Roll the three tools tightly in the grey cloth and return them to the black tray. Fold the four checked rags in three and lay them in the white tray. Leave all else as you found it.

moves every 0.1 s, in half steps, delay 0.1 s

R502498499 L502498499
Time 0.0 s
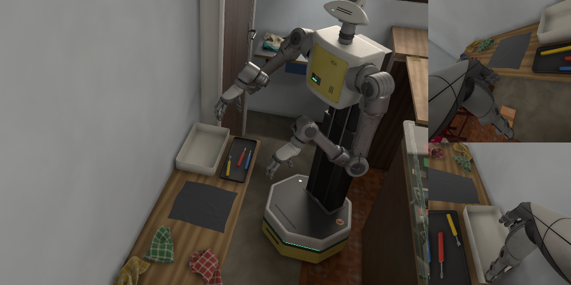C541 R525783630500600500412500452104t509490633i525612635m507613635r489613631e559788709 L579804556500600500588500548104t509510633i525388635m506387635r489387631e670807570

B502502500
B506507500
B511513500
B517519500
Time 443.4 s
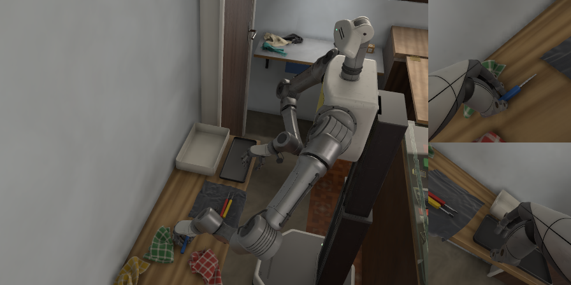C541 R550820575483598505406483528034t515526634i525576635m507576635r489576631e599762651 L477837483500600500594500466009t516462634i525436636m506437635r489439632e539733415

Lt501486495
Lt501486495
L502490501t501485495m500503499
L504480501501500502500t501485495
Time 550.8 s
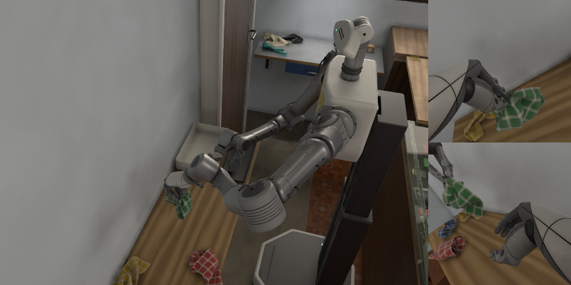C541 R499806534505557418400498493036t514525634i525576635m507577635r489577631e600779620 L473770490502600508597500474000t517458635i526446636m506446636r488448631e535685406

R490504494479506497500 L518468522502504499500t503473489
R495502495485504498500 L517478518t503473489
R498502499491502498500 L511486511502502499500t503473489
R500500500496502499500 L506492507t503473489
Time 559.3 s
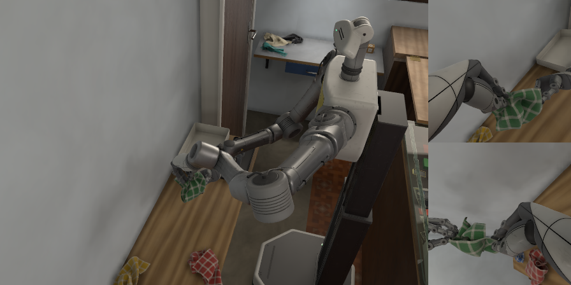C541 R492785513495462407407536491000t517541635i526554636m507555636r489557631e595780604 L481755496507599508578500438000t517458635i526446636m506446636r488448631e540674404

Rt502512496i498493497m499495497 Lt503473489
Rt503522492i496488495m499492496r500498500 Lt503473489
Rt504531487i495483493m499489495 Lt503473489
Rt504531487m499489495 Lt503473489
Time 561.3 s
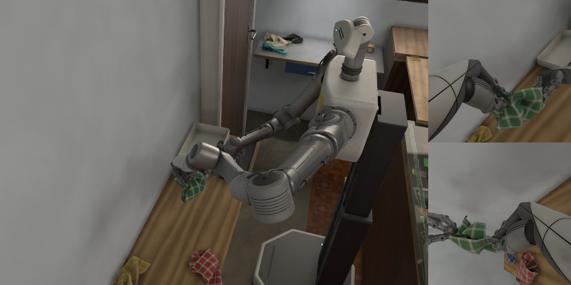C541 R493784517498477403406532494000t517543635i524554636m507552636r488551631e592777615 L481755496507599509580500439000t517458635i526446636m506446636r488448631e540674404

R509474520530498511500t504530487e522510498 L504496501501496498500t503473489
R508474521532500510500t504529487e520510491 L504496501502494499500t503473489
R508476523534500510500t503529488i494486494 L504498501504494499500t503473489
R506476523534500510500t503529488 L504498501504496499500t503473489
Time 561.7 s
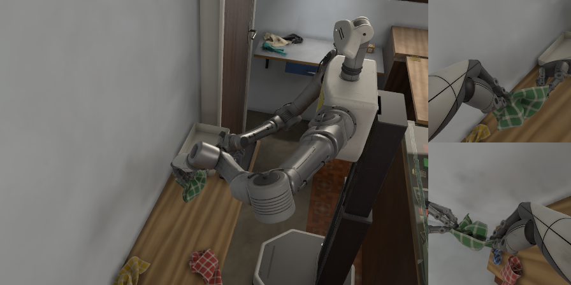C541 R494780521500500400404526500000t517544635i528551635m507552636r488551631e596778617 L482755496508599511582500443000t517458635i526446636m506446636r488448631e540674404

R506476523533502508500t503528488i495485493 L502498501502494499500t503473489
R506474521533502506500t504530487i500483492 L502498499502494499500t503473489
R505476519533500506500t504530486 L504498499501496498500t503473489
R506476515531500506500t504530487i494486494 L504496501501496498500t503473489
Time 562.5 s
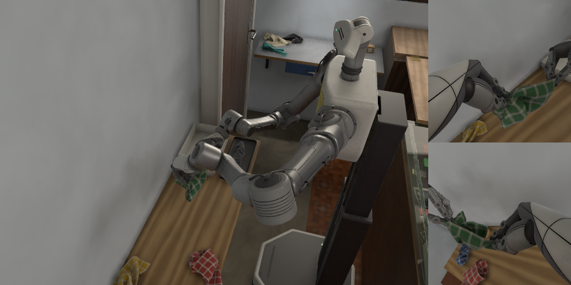C541 R496772530496547412402515513000t517543635i528551635m507551636r488551631e593776618 L482754496509598516586500449000t517458635i526446636m506446636r488448631e541675403

R505466511533502502500t504530487 L504498499502492499500t503473489
R504464514533504502500t504530487 L504498501504494499500t503473489
R505464511533504502500t504530487 L504496501504494499500t503473489
R504464509533504502500t504530487 L504496501504492499500t503473489
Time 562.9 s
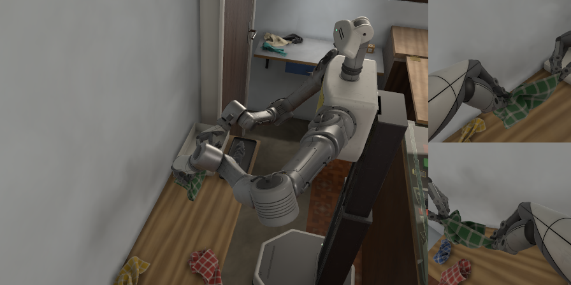C541 R496766534492568427402509519000t517543635i528551635m507551635r488551631e584771619 L482754496509598519589500454000t517458635i526446636m506446636r488448631e542675402

R505464511533504500500t504530487e440458499 L504498499504492499500t503473489
R504466509531504498500t504530487e441456497 L504498499501494498500t503473489
R504468507529504499500t504530487e443456496 L504496501501494498500t503473489
R503472505527504499500t504530487e443448505 L504496501502494499500t503473489
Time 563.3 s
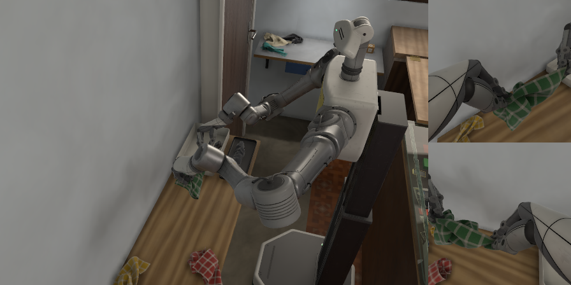C541 R496759537489583446403504525000t517543635i528551635m507550635r488551631e572763619 L482754495510597521591500459000t517458635i526446636m506446636r488448631e543675402

R502476508522504498500t504530487e447446510 L504498499502496499500t503473489
R503480505518502497500t504529487e459458502 L504498501502496499500t503473489
R503484505514502498500t504529487e474474495 Lt503473489
R503488503t504529487e484484494 Lt503473489
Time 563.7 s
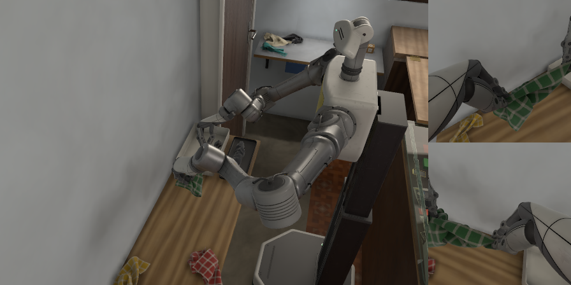C541 R496755538489591461404500528000t517543635i528551635m507550635r488551631e562753620 L482754495510597523593500463000t517458635i526446636m506446636r488448631e544675401

R502494501504500499500t504529487 Lt503473489
Rt504529487 Lt503473489
Rt504529487 Lt503473489
Rt504529487 Lt503473489
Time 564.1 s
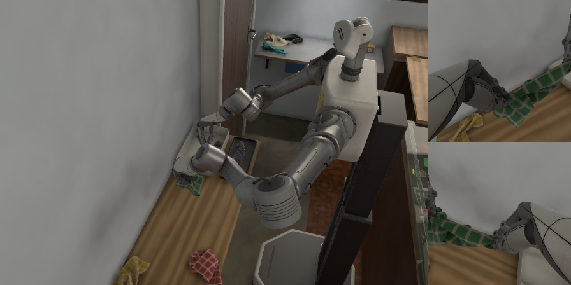C541 R496754539489593465404500529000t517543635i528551635m507550635r488551631e560751619 L482754496510597524593500463000t517458635i526446636m506446636r488448631e544676401

Rt504529487 Lt503473489
Rt504529487 Lt503473489
Rt504529487 L502496499t502479491i496509496m500504497r500497501
Rt504529487 L501496498502500499500t500496497i500492501m500491500r500491500
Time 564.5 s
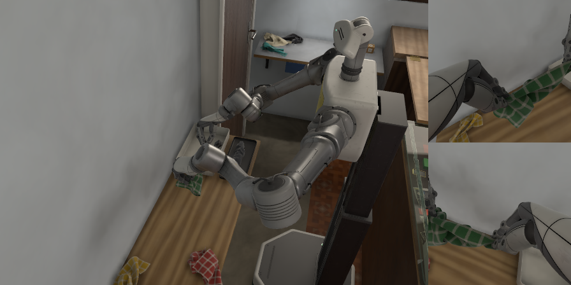C541 R496754539489593464404500529000t517543635i528551635m507550635r488551631e560751619 L482754496510597524593500463000t517458635i526446636m506446636r488448631e544675401

Rt504529487 L501494496t498513499i501483501m500484500r500479501
Rt504529487 L501492496502500499500t497519500i500480499m500480500r500477501
Rt504529487 L501492496504500499500i499484499m500485500r500486499
Rt504529487 L501494496i499493499r500494499
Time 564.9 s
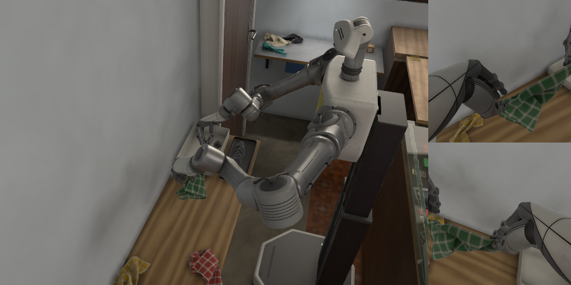C541 R496754539489593464404500529000t517543635i528551635m507550635r488551631e560751619 L482753495510596525593500463021t516468634i526430636m507431635r488429633e545675401

Rt504529487 L501494498502500499500t500502500m500498500
Rt504529487 L502494499
Rt504529487 L502496499
Rt504529487
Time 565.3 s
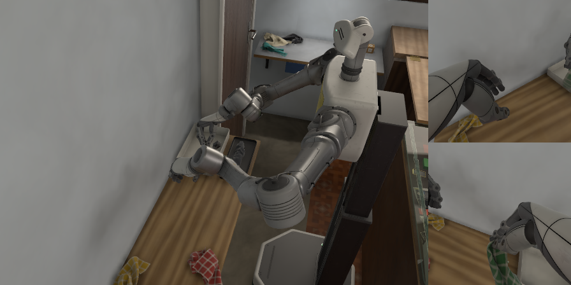C541 R496754539489593464404500529000t517543635i528551635m507550635r488551631e560751619 L482752494511596527593500463036t514475634i525423635m507423635r488423631e546674400

Rt504529487
Rt504529487
Rt504529487
Rt504529487 L501500498504500499500
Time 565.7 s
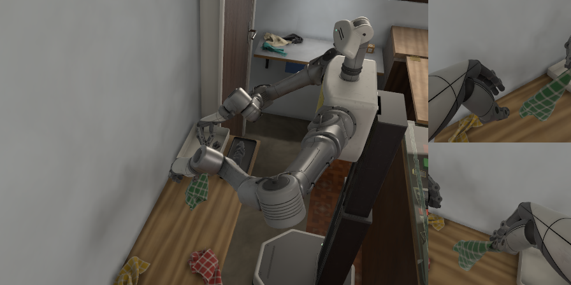C541 R496754539489593464404500529000t517543635i528551635m507550635r488551631e560751619 L482752493511596527593500463036t514475634i525423635m507423635r488423631e546674400

Rt504529487 L499506488510502497500
Rt504529487 L494512477513506494500
Rt504529487 L492518469518508491500
Rt504529487 L492520469520508491500e501486502
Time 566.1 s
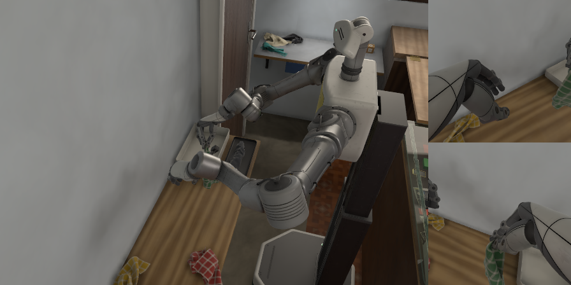C541 R496754539489593464404500529000t517543635i528551635m507550635r488551631e560751619 L481754491514594532592500461036t514475634i525423635m507423635r488423631e548673399

Rt504529487 L494518477517506493500e493484506
Rt504529487 L491514482513504494500e486488510
Rt504529487 L493516483513504494500
Rt504529487 L496520485513504493500
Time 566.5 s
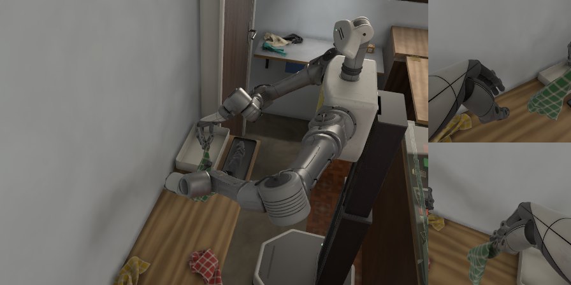C541 R496753539489593464404500529000t517543635i528551635m507550635r488551631e560751619 L478758485521587544590500456036t514475634i525423635m507423635r488423631e547670400

Rt504529487 L497520488514504492500
Rt504529487 L500522494518506489500
Rt504529487 L502528499520510489500
Rt504529487 L501536504524510488500
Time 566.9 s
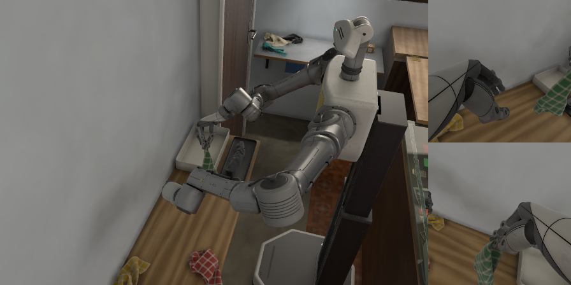C541 R496754539489593464404500529000t517543635i528551635m507550635r488551631e560751619 L477763483528580553589500453036t514475634i525423635m507423635r488423631e545675401

Rt504529487 L501546510527510485500e479596506
R503498503t504529487 L501554512529510484500e486612508
Rt504529487 L502560514528508482500e490624515
Rt504529487 L504562515526508483500e490630525
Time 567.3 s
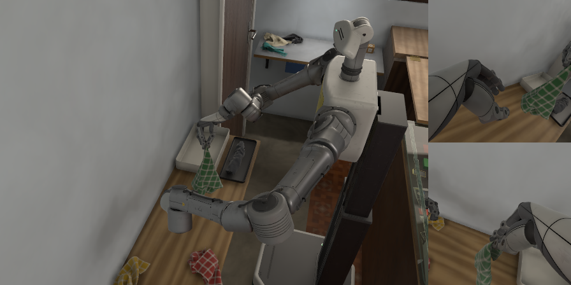C541 R496754539489593464404500529000t517543635i528551635m507550635r488551631e560752619 L477772485541565564585500447036t514475634i525423635m507423635r488423631e541694402

R504498501t504529487 L505564517525510483500e495628535
Rt504529487 L505562517525508483500e497622542
Rt504529487 L503556518521506484500e494608549
Rt504529487 L505548517517506487500e493590552
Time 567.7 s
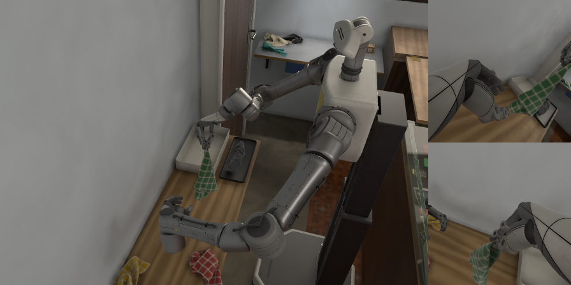C541 R496753539489593464404500529000t517543635i528551635m507550635r488551631e560751619 L478785488553545572581500441036t514475634i525423635m507423635r488423631e541721408

Rt504529487 L504536515514504490500e493570545
Rt504529487 L506526513511502493500e493550537
Rt504529487 L504514509505502497500e492528525
Rt504529487
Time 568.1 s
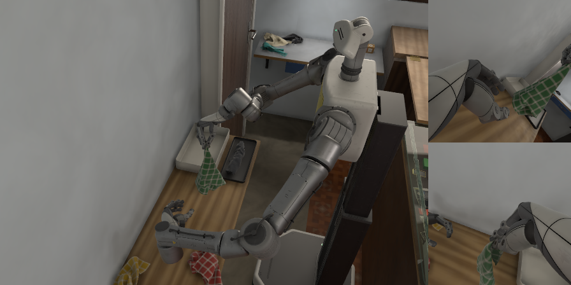C541 R496753539489593464404500529000t517543635i528551635m507550635r488551631e560751619 L478794491559532575579500438036t514475634i525423635m507423635r488423631e540736416

Rt504529487
Rt504529487
Rt504529487
Rt504529487
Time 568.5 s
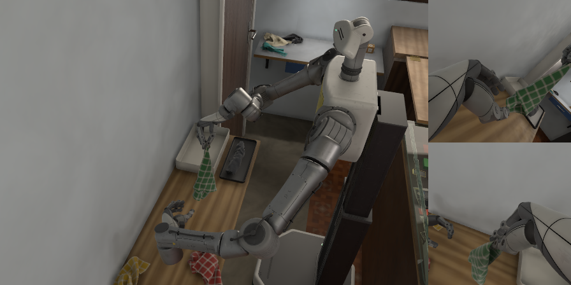C541 R496753539489593464404500529000t517543635i528551635m507550635r488551631e560751619 L478795492559531574578500438036t514475634i525423635m507423635r488423631e540737417

Rt504529487
Rt504529487
Rt504529487
Rt504529487
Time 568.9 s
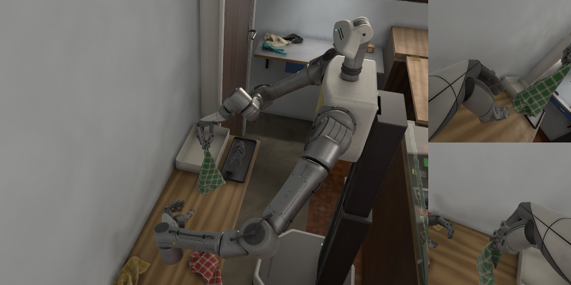C541 R496753539489593464404500529000t517543635i528551635m507550635r488551631e560751619 L478795492559531574578500438036t514475634i525423635m507423635r488423631e540737417

Rt504529487
Rt504529487
Rt504529487
Rt504529487
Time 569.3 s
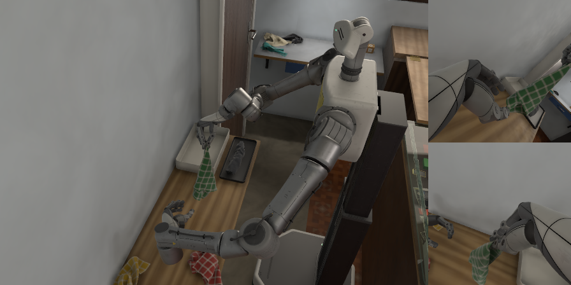C541 R496753539489593464404500529000t517543635i528551635m507550635r488551631e560751619 L478794492559531574578500438036t514475634i525423635m507423635r488423631e540737417

Rt504529487
Rt504529487
Rt504529487
Rt504529487
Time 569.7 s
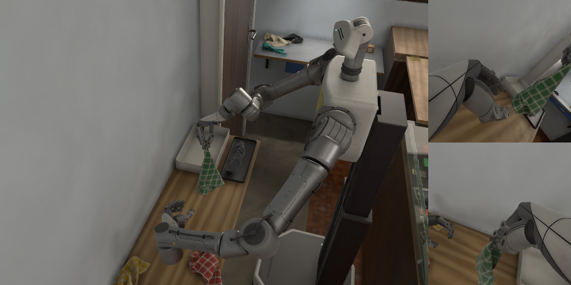C541 R496753539489593464404500529000t517543635i528551635m507550635r488551631e560751619 L478794492559531574578500438036t514475634i525423635m507423635r488423631e540737417

Rt504529487
Rt504529487
Rt504529487
Rt504529487
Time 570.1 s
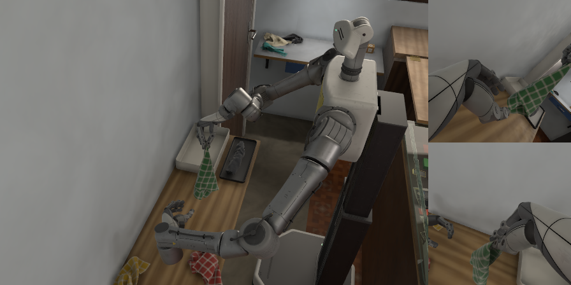C541 R496753539489593464404500529000t517543635i528551635m507550635r488551631e560751619 L478794492559531574578500438036t514475634i525423635m507423635r488423631e540737417

Rt504529487
Rt504529487
Rt504529487
Rt504529487
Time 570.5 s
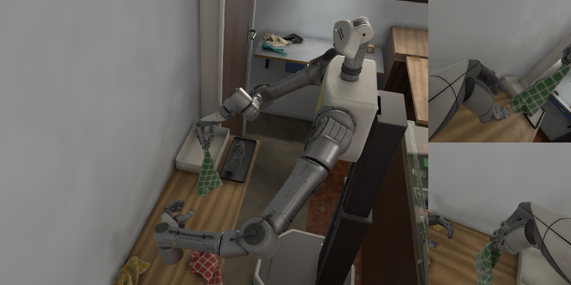C541 R496753539489593464404500529000t517543635i528551635m507550635r488551631e560751619 L478794492559531574578500438036t514475634i525423635m507423635r488423631e540737417

Rt504529487
Rt504529487
Rt504529487
Rt504529487
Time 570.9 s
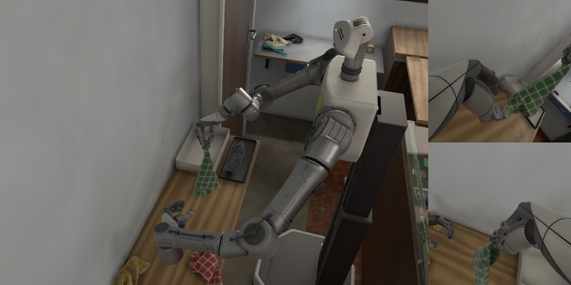C541 R496753539489593464404500529000t517543635i528551635m507550635r488551631e560751619 L478794492559531574578500438036t514475634i525423635m507423635r488423631e540737417

Rt504529487
Rt504529487
Rt504529487
Rt504529487
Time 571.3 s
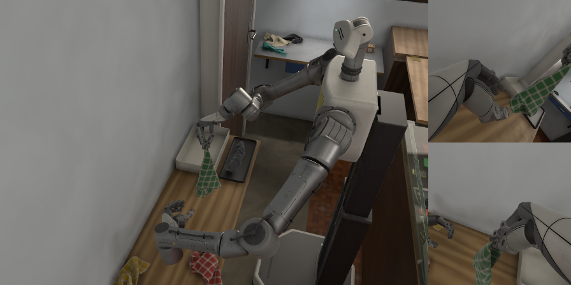C541 R496753539489593464404500529000t517543635i528551635m507550635r488551631e560751619 L478794492559531574578500438036t514475634i525423635m507423635r488423631e540737417

Rt504529487
Rt504529487
Rt504529487
Rt504529487
